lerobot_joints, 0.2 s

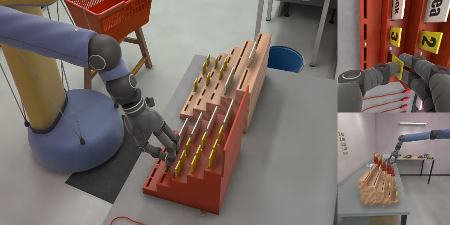R joints 105 81 -114 79 -59 1 97, 740 -862 117, 39 -6 -92, 91 -12 39, 0, tips 0 -3 172, 15 18 180, -15 16 180. Torso joints 731. Base. Camera 938 -1644 1054, -16 71 -69, 98 18 -4
{"j1.pos": 104.7, "j2.pos": 80.8, "j3.pos": -113.9, "j4.pos": 78.9, "j5.pos": -58.8, "j6.pos": 1.2, "j7.pos": 96.8, "grip.pos": 0, "thumb_x.pos": 0.0, "thumb_y.pos": -2.5, "thumb_z.pos": 172.1, "index_x.pos": 15.2, "index_y.pos": 18.3, "index_z.pos": 180.4, "middle_x.pos": -15.2, "middle_y.pos": 16.4, "middle_z.pos": 180.0, "t1.pos": 731.2, "forward.pos": 0.0, "left.pos": 0.0, "turn_left.pos": 0.0}

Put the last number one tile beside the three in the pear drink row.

{"j1.pos": 104.5, "j2.pos": 80.9, "j3.pos": -114.0, "j4.pos": 78.8, "j5.pos": -58.4, "j6.pos": 1.7, "j7.pos": 95.7, "grip.pos": 0, "thumb_x.pos": 0.0, "thumb_y.pos": 3.4, "thumb_z.pos": 169.8, "index_x.pos": 15.2, "index_y.pos": 12.0, "index_z.pos": 178.6, "middle_x.pos": -15.2, "middle_y.pos": 7.0, "middle_z.pos": 176.2, "t1.pos": 731.2, "forward.pos": 0.0, "left.pos": 0.0, "turn_left.pos": 0.0}
